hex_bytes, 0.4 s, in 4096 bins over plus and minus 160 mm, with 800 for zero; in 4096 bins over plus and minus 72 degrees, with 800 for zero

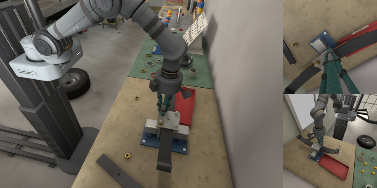R 105 512 449, -1 100 0, 10 0 100, 18. Base. Camera 669, 1 68 73, 100 -2 0

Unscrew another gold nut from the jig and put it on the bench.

8037FE8047FF7FE42FEF4800800800
